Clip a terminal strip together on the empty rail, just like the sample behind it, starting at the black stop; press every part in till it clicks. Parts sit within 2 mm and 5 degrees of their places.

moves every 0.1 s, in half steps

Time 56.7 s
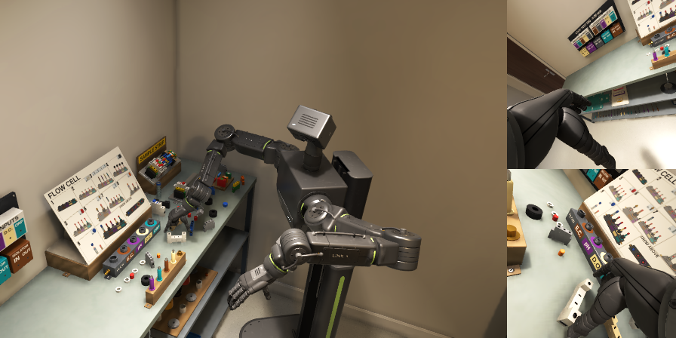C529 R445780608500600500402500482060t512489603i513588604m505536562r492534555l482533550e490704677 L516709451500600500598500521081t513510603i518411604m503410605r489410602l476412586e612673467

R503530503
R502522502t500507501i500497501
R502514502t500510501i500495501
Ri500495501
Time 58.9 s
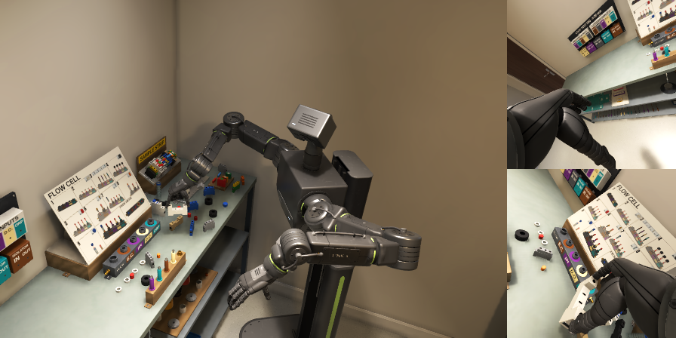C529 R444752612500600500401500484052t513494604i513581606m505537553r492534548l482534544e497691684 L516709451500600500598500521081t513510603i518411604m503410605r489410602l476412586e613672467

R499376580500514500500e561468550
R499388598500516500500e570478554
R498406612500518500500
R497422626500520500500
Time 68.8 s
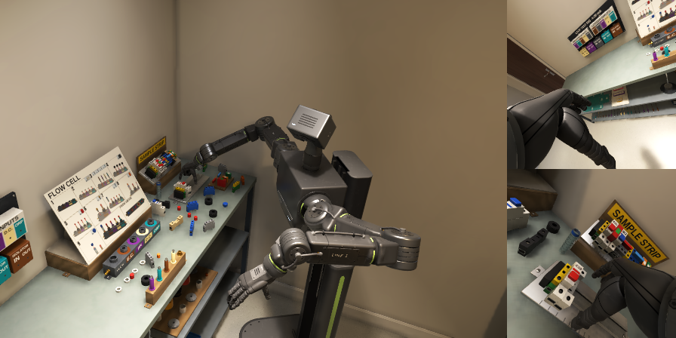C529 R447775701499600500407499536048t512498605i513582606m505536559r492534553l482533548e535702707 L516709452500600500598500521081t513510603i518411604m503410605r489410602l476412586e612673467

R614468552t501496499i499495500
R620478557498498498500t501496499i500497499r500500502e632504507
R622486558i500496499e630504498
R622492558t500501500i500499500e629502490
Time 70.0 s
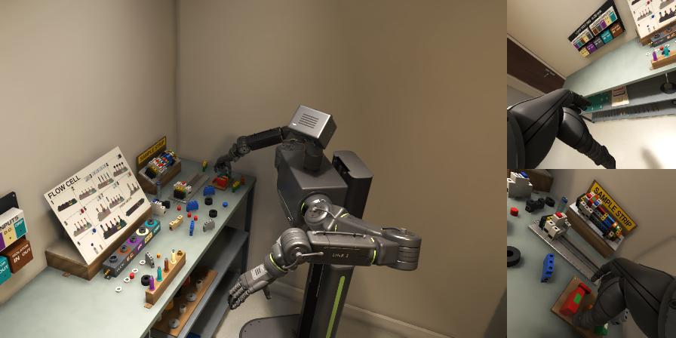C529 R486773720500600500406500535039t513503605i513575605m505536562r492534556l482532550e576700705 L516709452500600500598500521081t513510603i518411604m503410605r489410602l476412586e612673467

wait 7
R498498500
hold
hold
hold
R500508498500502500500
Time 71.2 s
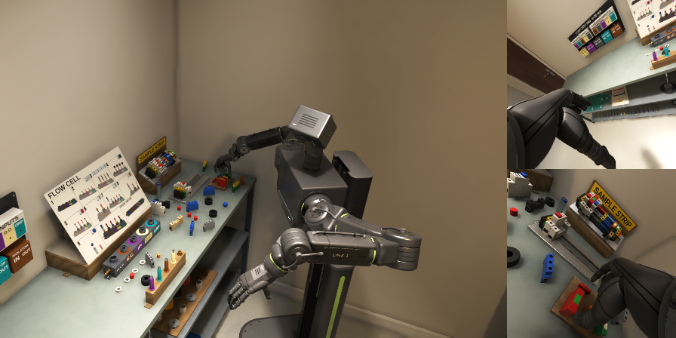C529 R485773720500600500406500535039t513504605i513575605m505536562r492534556l482532550e576700705 L516709452500600500598500521081t513510603i518411604m503410605r489410602l476412586e612673467

R500516498
R498528498500504500500
R498534500
R498540500e485522503
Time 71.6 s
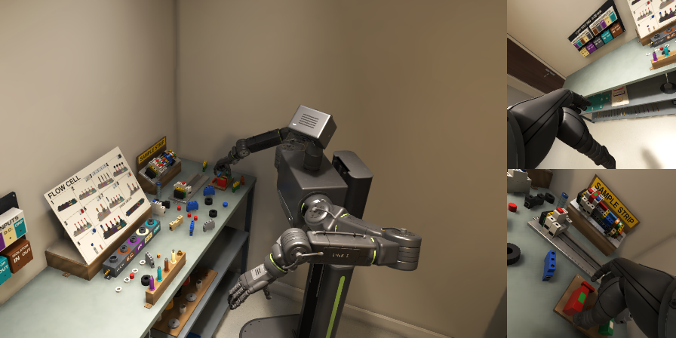C529 R485777720500600500407500536039t513504605i513575605m505536562r492534556l482532550e575702706 L516709452500600500598500521081t513510603i518411604m503410605r489410602l476412586e612673467

R498538500t500502500i500496500
R500532500t500504500i500494500
R500522500i500494500
R500514500t500504500i500494500
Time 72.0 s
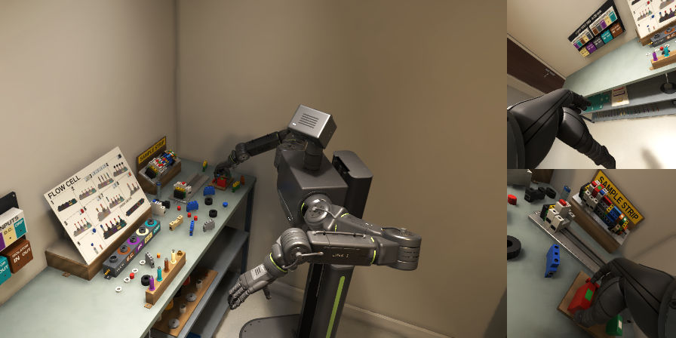C529 R485783720500600500407500537033t513507605i513569605m505536562r492534556l482532550e573704706 L516709452500600500598500521081t513510603i518411604m503410605r489410602l476412586e612673467

Rt500503500i500495500
R500504498t500503500i500495500
Rt500504500i500495500
Rt500504500i500495500
Rt500501500i500499500
Rt501507499i501493499m500500499r500500499l500500499
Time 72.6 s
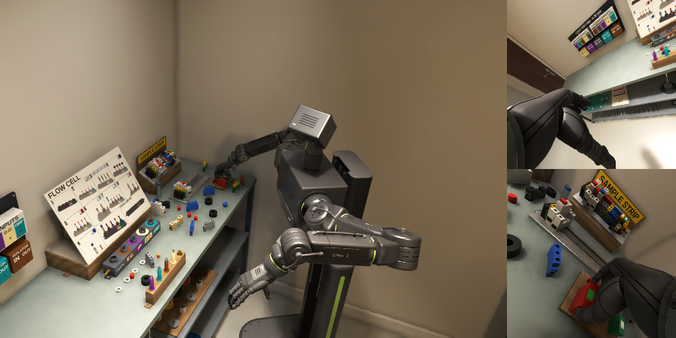C529 R485783719500600500407500537027t513511605i513564605m505536562r492534556l482532550e573705706 L516709452500600500598500521081t513510603i518411604m503410605r489410602l476412586e612673467

Rt501514498i501486497m500500497r500500497l501500498
Rt501518497i502482496
Rm500500497l501500498
R500490500t501519497i502481496m500500497r500500498l501500498
R496476499r499500498
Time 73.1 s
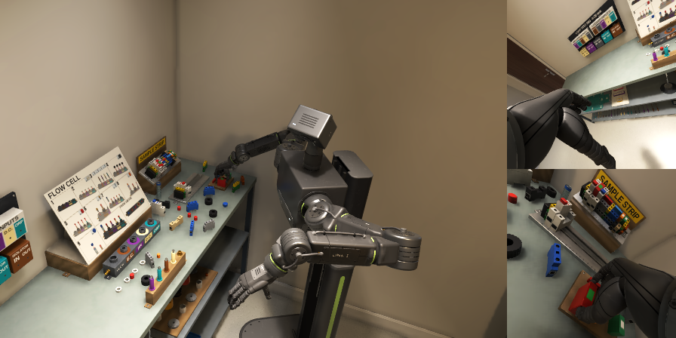C529 R485783719500600500407500537025t513512604i513563605m506536558r492534553l483532548e573705706 L516709452500600500598500521081t513510603i518411604m503410605r489410602l476412586e612673467

R483458492m500500497r499500498l500500498
R465442484r500500498l500500498
R439438472
R413442458m500500498r500500498l500500498e440500513
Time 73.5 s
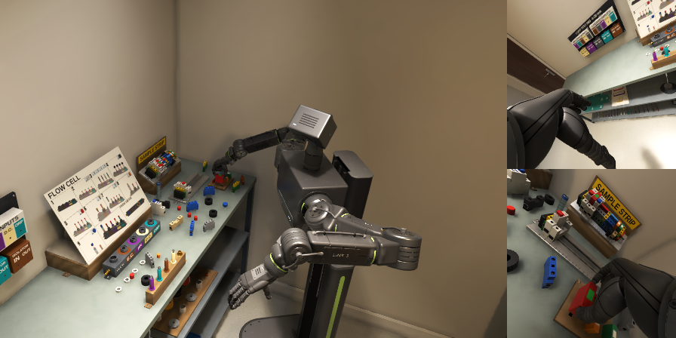C529 R480776717500600500407500537025t513512604i512563605m506536556r492534550l483533546e571703707 L517709452500600500598500521081t513510603i518411604m503410605r489410602l476412586e612673467

R394454450500498500500e417506514
R383464445e395504514
R379476445500498500500m500501498r500501498l500501499e381498509
R377484444500498500500e375496501
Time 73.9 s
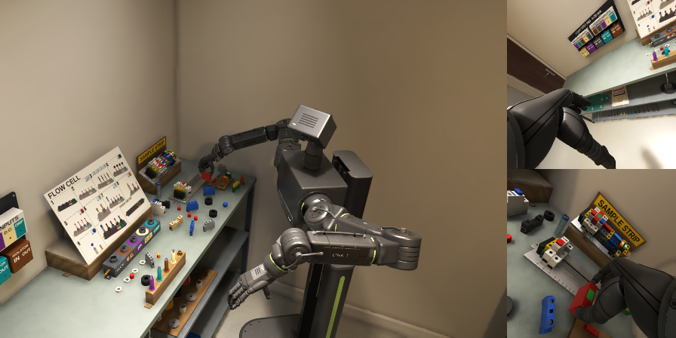C529 R465770710500600500407500536025t513512604i512563605m506537554r492534549l482533544e556703709 L516709452500600500598500521081t513510603i518411604m503410605r489410602l476412586e612673467

R381492445
R390498449500498502500
R409504457
R432508466
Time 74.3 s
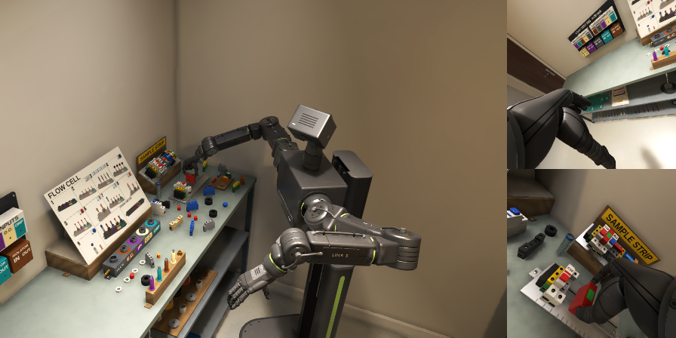C529 R445769701500600499406501535026t513512604i512563605m506538553r492535548l482534544e537702707 L516709452500600500598500521081t513510603i518411604m503410605r489410602l476412586e612673467

R458508478
R480506489
R493502494
hold
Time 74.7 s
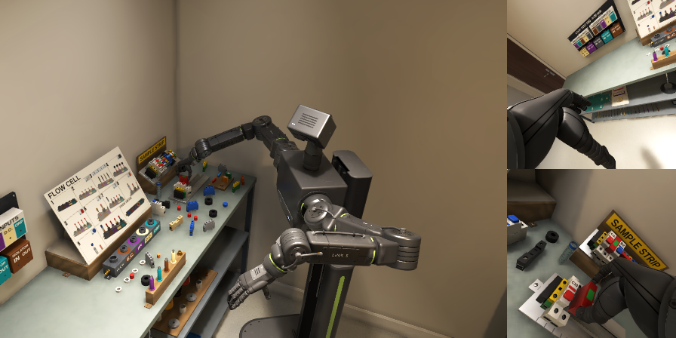C529 R439770698500600499406500535026t513512604i512563605m506538553r492535548l482534544e531701706 L516709452500600500598500521081t513510603i518411604m503410605r489410602l476412586e612673467

hold
hold
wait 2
R503498503
Rt500519497r500501499l500501499
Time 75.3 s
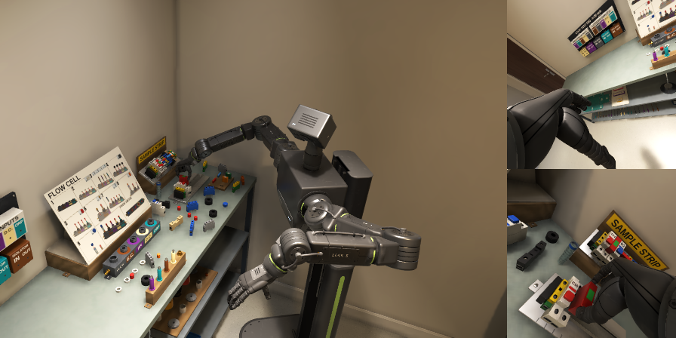C529 R439770698500600499406500535026t513512604i512563605m506538553r492535548l482534544e531701706 L516709452500600500598500521081t513510603i518411604m503410605r489410602l476412586e612673467

hold
hold
hold
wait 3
R501500494500502502500
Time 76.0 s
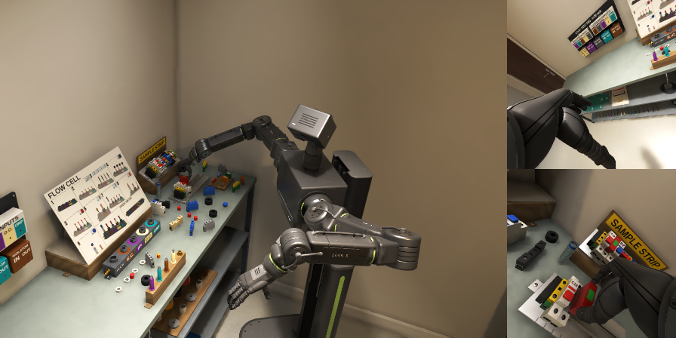C529 R439770699500600499406500535026t512512604i512563605m506538553r492535547l482535543e531701706 L516709452500600500598500521081t513510603i518411604m503410605r489410602l476412586e612673467

R500502490497504503500
R500508490497504503500
R500512492
R501518496
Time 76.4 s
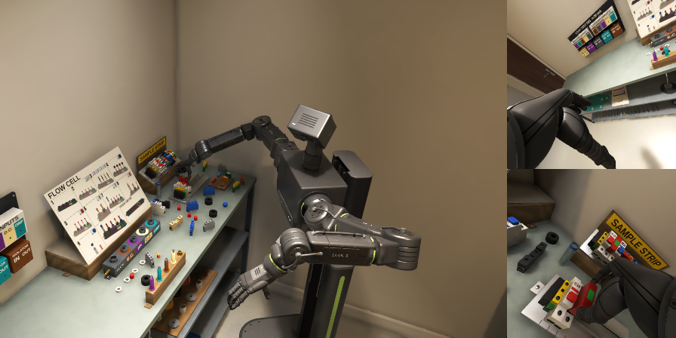C529 R439771697498600498407499537026t512512604i512563605m506538553r492535547l482535543e530701706 L516709452500600500598500521081t513510603i518411604m503410605r489410602l476412586e612673467

R500520498
R502522498
R502520500
R502518500
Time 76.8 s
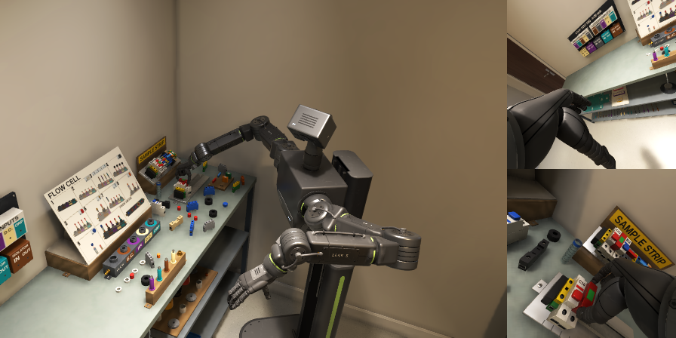C529 R439775697498600498407499537026t511512604i512563605m506538553r492535547l482535543e529701705 L516709452500600500598500521081t513510603i518411604m503410605r489410602l476412586e612673467

R502516500
hold
hold
hold
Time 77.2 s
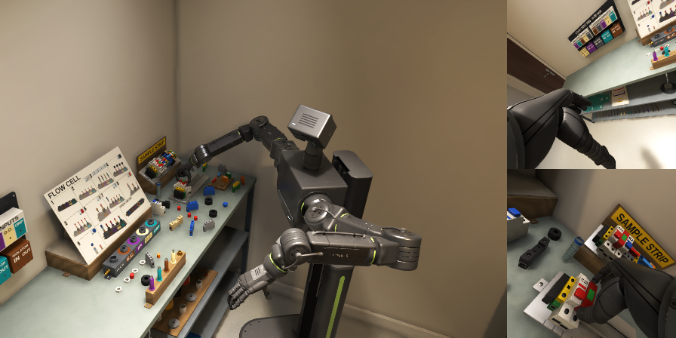C529 R439777697498600498407499537026t511512604i512563605m506538552r492535547l482535543e528702705 L516709451500600500598500521081t513510603i518411604m503410605r489410602l476412586e612673467

R502504500
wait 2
R502512502t503529492i504472491m500500501r499501501l500500501
R503520503t505541485i507461483
R503528505t505542484i507461482
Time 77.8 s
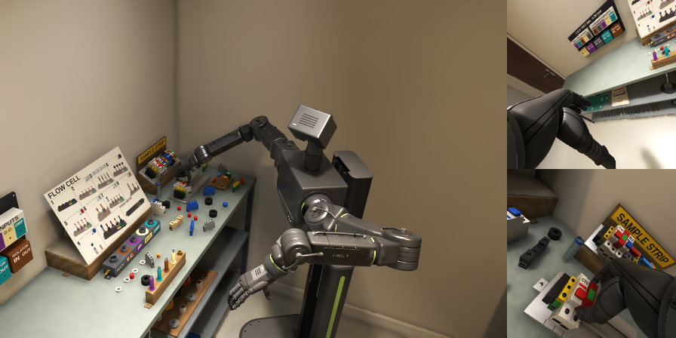C529 R439777697498600498407499537025t512513604i512563605m506538553r491536547l482535543e528702705 L517709451500600500598500521081t513510603i518411604m503410605r489410602l476412586e612673467

R503532505i508460481r500500499l500501500
R503534507t506541483m500500499
R503536507t505541483
R500536508
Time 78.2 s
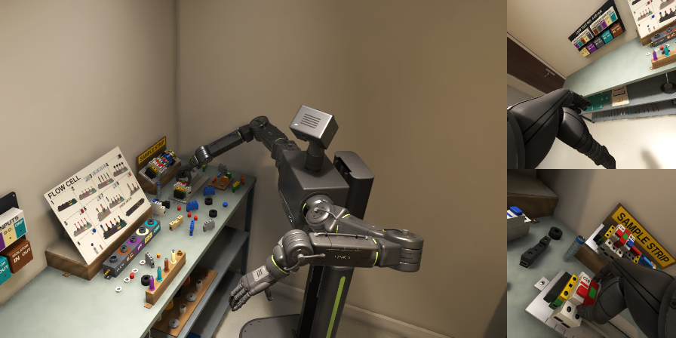C529 R439778697497600498407498537023t512515604i511565604m506538553r491536547l481535543e527702705 L517709451500600500598500521081t513510603i518411604m503410605r489410602l476412586e612673467

hold
hold
hold
R499518506
R499504504t504531490i506466489
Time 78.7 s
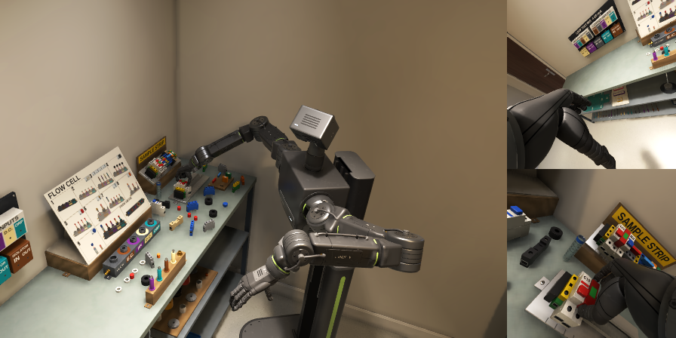C529 R439778697497600498407498536023t512516603i511565604m506538552r491536547l481535543e527702705 L518709451500600500598500521081t513510603i518411604m503410605r489410602l476412586e612673467

R497498503t501511498i502488498
R497496503t500499500i500501500
R500496502i500502500
Rt500500499i500503500
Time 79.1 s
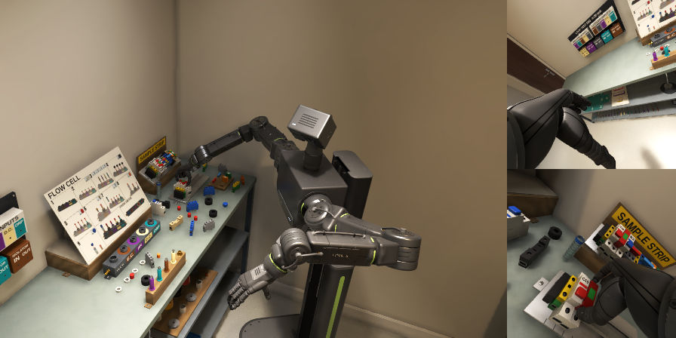C529 R439778697498600498407499537027t512512604i512565604m506538552r491536547l481535543e528702705 L516709452500600500598500521081t513510603i518411604m503410605r489410602l476412586e612673467

Ri500503500
Rt500496500i500506501m500500502r500499501l500499501
Rt500494501m500499505
Rt501494501i501502501m500498506r500499505l500499503
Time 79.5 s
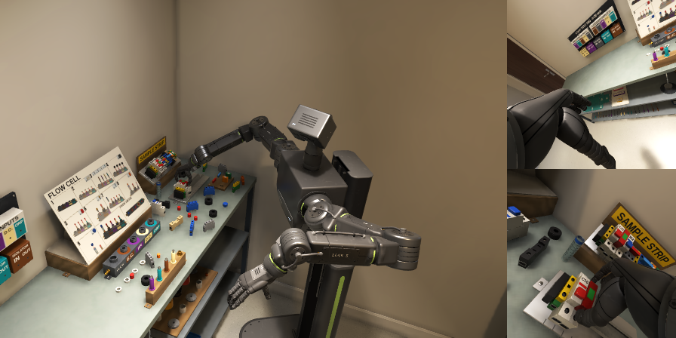C529 R439777697498600498407499537035t512507604i512572605m506537556r491535548l481535544e528702705 L516709452500600500598500521081t513510603i518411604m503410605r489410602l476412586e612673467

Rt501498501m500499506r500499504l501498505
R502488498m500500505l501499503
R500470498500498500500r500498503l500500502
R496450489500488500500t500501500m500501502r500499503l500500501
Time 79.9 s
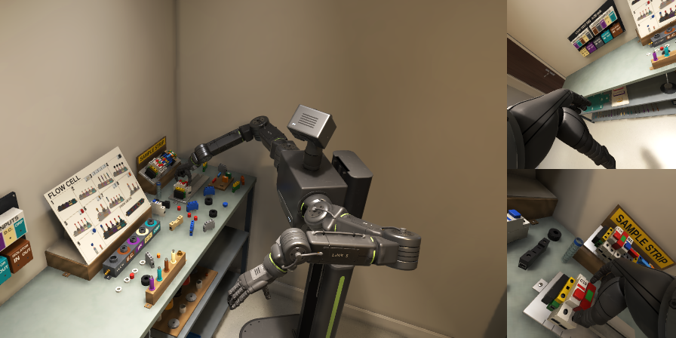C529 R439775697498600498407499536035t513506605i513571605m506536561r492533553l481533548e529702705 L516709452500600500598500521081t513510603i518411604m503410605r489410602l476412586e612673467

R487436475500470500500
R477434458500452500500t500504500i500495500m500500501r500501502l501499502
R469446444502438500500t500504500
R465458435502430500500t500504500i500495500
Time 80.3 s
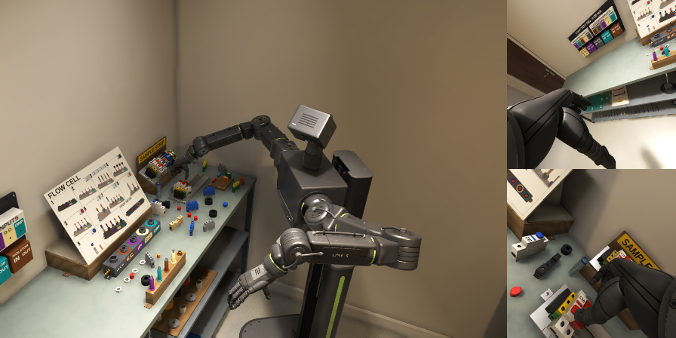C529 R435766690499600498401499511030t513509605i513567605m506536562r492534555l482533550e529701705 L516709452500600500598500521081t513510603i518411604m503410605r489410602l476412586e612673467

R464470433502426500500t500504500i500496500
R464480433500424500500t500504500
R464484433500424500500t500504500
R464488433500424502500t500509499i501490499m500500499
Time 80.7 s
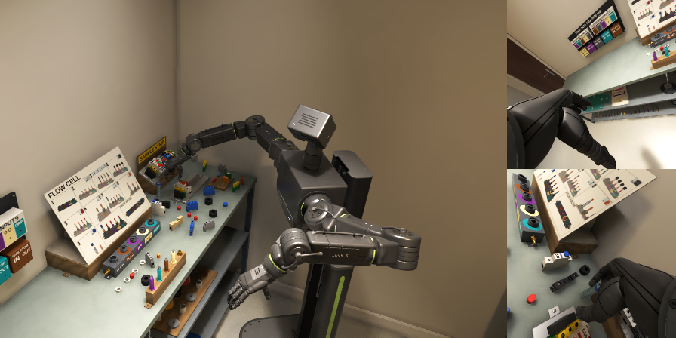C529 R429762679501600499404500471024t513514605i513564605m506536562r492534555l482533550e522700703 L516709452500600500598500521081t513510603i518411604m503410605r489410602l476412586e612673467

R464492431502424502500t499501500i500499500m499500500e432494466 Le498500500
R464496431502424502500t499500500i500501500
R464498431502424502500m500500501
R464500431500422502500t500499500
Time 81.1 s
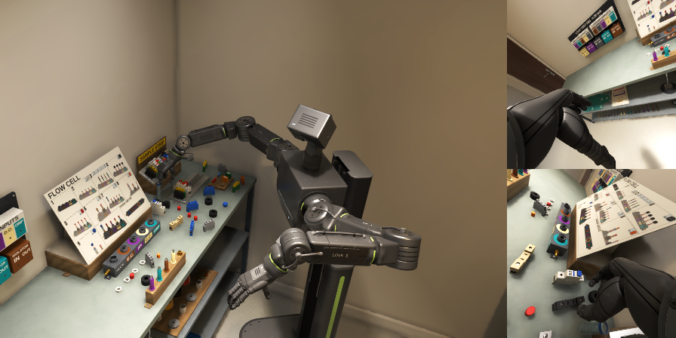C529 R423762669501600500425500434022t512515604i513563605m505536563r492534555l482533550e511700697 L516709452500600500598500521081t513510603i518411604m503410605r489410602l476412586e612673467

R464504431500422502500
R464508433500426502500
R467516437500430502500
R473524447500442502500
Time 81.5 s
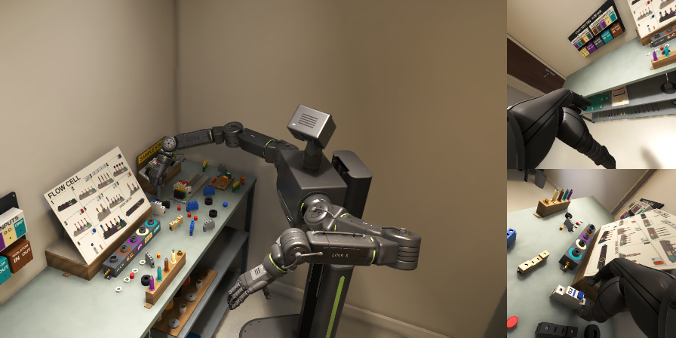C529 R417764658500600500457500410022t512515604i513563605m505536563r492534555l482533550e498703686 L516709452500600500598500521081t513510603i518411604m503410605r489410602l476412586e612673467

R482534461500458502500
R491532475502474502500
R498522489
hold
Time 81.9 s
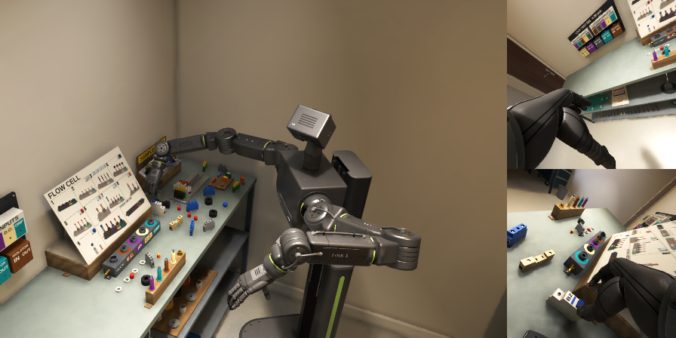C529 R415768654500600500471500404022t512515604i513563605m505536563r492534555l482533550e491707678 L516709451500600500598500521081t513510603i518411604m503410605r489410602l476412586e613673467

R502504500500498500500
R502500500
hold
hold
hold
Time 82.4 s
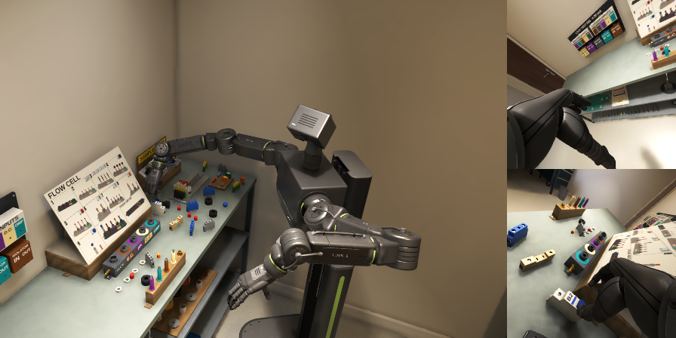C529 R415769654500600500471500404022t512515604i513563605m505536563r492534555l482533550e491708677 L516709451500600500598500521081t513510603i518411604m503410605r489410602l476412586e613673467

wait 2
R502508502
R501520504500502500500
R501534504
R502542502500502500500
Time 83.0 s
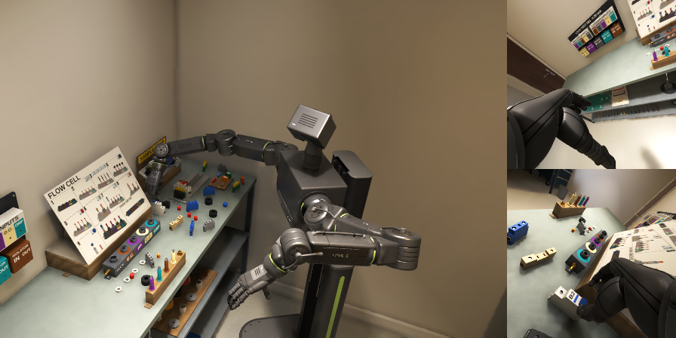C529 R415770654500600500471500404022t512515604i513563605m505536563r492534555l482533550e490709676 L516709451500600500598500521081t513510603i518411604m503410605r489410602l476412586e613673467

R502548502e490520479
R502548500t500503500i500498500
R502540502t500505500i500495500
R502530500t500505500
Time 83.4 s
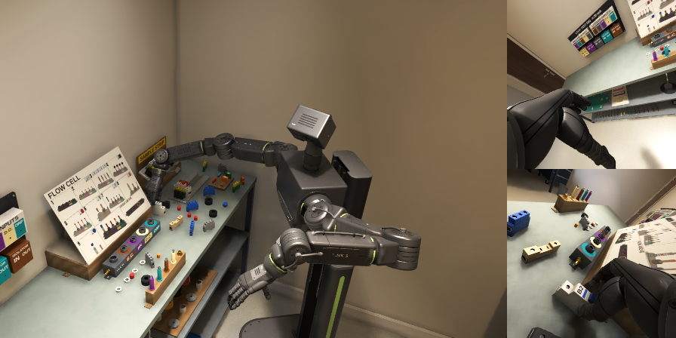C529 R415779655500600500470500405019t512517604i513561605m505536563r492534555l482533550e489712673 L516709451500600500598500521081t513510603i518411604m503410605r489410602l476412586e613673467

R502518500t500505500i500495500
Rt500504500i500495500
Rt500504500i500495500
Rt500504500i500495500
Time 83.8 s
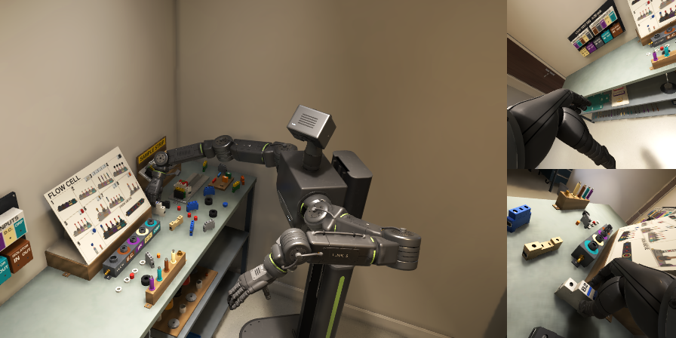C529 R415781655500600500470500405011t513522604i513555605m505536563r492534555l482533550e489714672 L516709451500600500598500521081t513510603i518411604m503410605r489410602l476412586e613673467

Rt500504500i500495500
Rt500504500i500495500
Rt500502500i500499500
Rt501504499i501495499m500500499
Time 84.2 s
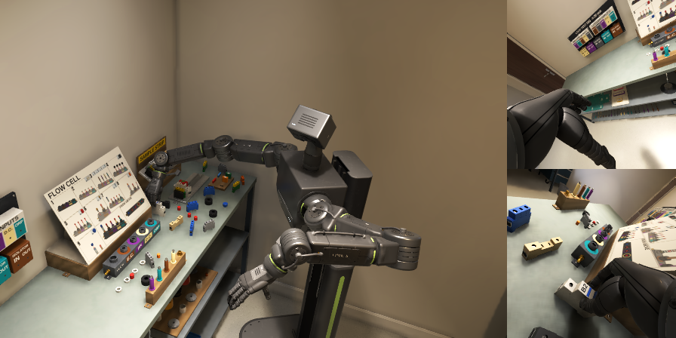C529 R415781655500600500470500405007t513525605i513553606m505536563r492534555l482533550e489714672 L516709451500600500598500521081t513510603i518411604m503410605r489410602l476412586e613673467

Rt501509497i502491497m500500498r500500498l500501498
Rt501512496i502487495m500500497l501500498
R504498501500506500500r500500497
R504496501500514500500t501512497i502488496m500500497l501500498
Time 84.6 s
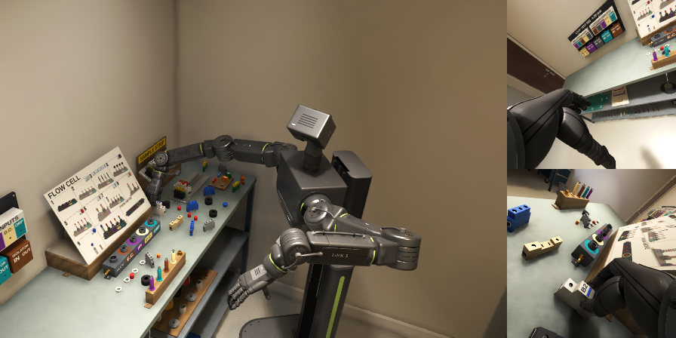C529 R415781655500600500469500405005t513526604i513551605m505536560r492534553l483533548e489714672 L516709451500600500598500521081t513510603i518411604m503410605r489410602l476412586e613673467

R506494499500528500500t501513496r500500498
R508492500500544500500m500500497r500500498l500500498
R509492498500558500500
R509492498500566500500m500500497r500500498l500500498
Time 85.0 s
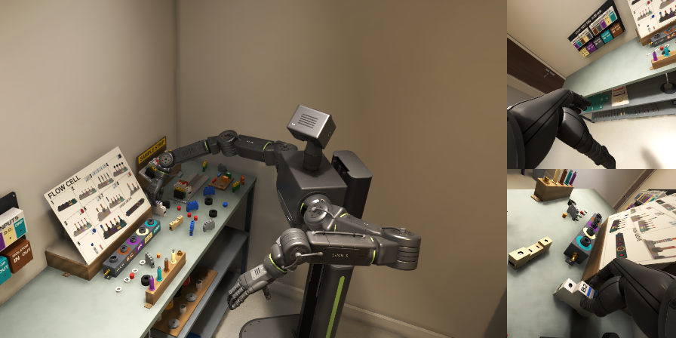C529 R415781655500600501451501413005t513526604i514551605m506537557r492534551l482533546e493711680 L516709452500600500598500521081t513510603i518411604m503410605r489410602l476412586e613673467

R511494496500572502500e533458546
R511496496500574502500i501487496m500500498r500500498l500501498e525448534
R511496496500576502500t502512497m500500498r500501498e514446521
R511496496498576502500e511452515
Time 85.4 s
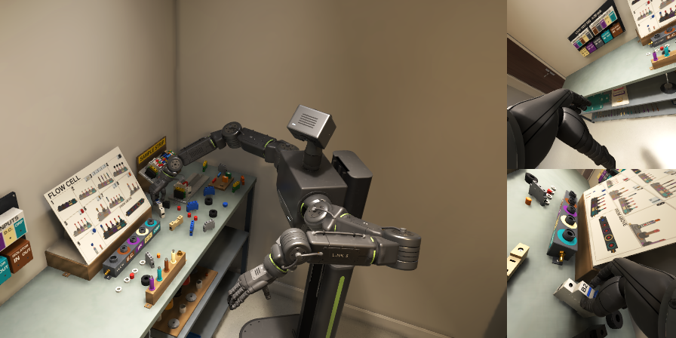C529 R417780654500600502421502439005t513526604i513551606m506537555r492534549l482534544e498703686 L516709452500600500598500521081t513510603i518411604m503410605r489410602l476412586e612673467

R511496494498576502500e505462507
R511496494496576501500m500501499r500501499l500501499e505482505 Le498502500
R510496494498576502500e505498505 Le500500500
R507496495500576502500
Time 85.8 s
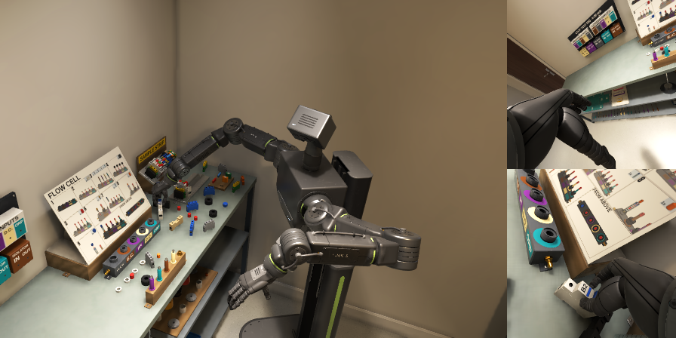C529 R419780653502600500402502481006t513526605i513551606m506538553r492535547l482535543e499699687 L516709451500600500598500521081t513510603i518411604m503410605r489410602l476412586e612673467

R505496497500576502500
R504494499499572504500r499501499
R504496499499562504500
R504498499502548502500
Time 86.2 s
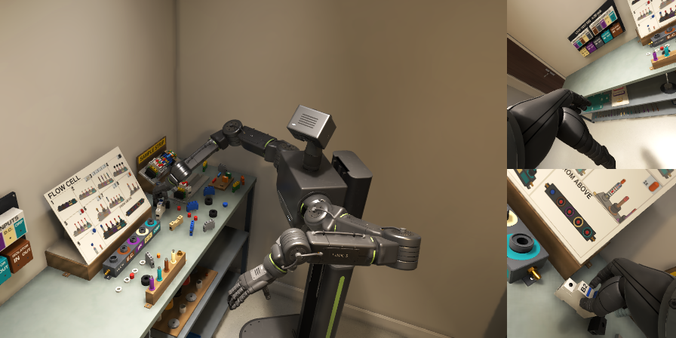C529 R419780653500600500402500518006t513526605i513551606m506538553r491536547l482535543e498701687 L516709451500600500598500521081t513510603i518411604m503410605r489410602l476412586e612673467

R504502499502534500500
R502504500
R502506500500508500500
hold
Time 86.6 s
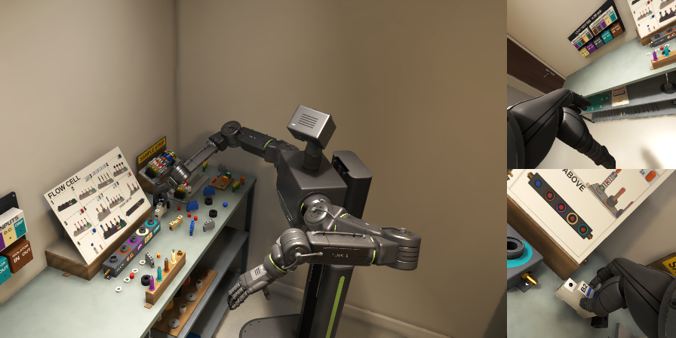C529 R419781653500600501404500529006t513526605i513551606m506538553r491536547l482535543e497702685 L516709451500600500598500521081t513510603i518411604m503410605r489410602l476412586e612673467

Rt500506498i501494498
Rt500501500i500500501
Rt500499500i500501500
Rt500498500i500501500
Rt500498500i500502499
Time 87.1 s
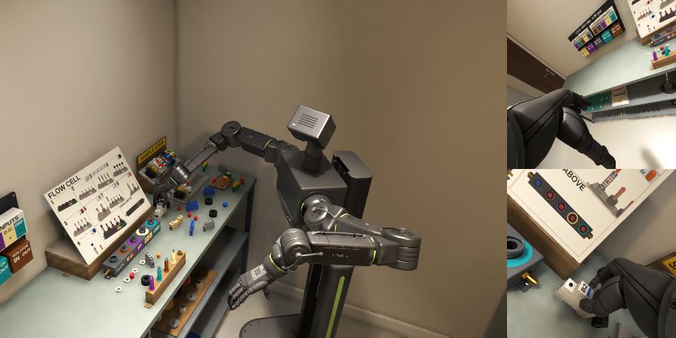C529 R419781653500600500404500529009t513524605i513553606m506538553r491536547l482535543e497702685 L516709451500600500598500521081t513510603i518411604m503410605r489410602l476412586e612673467

Rt500497500i499503500
R502498500t500495500i499506500m500500502r500500502l500500502
Rt500496500i500505500m500499506r500499503l500499503
Rt500498500m500500505r500498506l500498505
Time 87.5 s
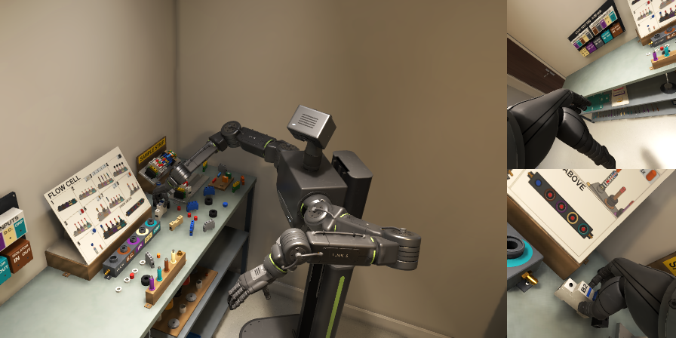C529 R419781653500600500404500529016t513519605i513558606m506537557r491535549l482534545e497702685 L516709451500600500598500521081t513510603i518411604m503410605r489410602l476412586e612673467

Rm500500502r500499503
R502496500m500500504l500500503
R502480500500498500500r500500502l501500501
R502462500500494500500t500499500i500501500m500500504l501500501
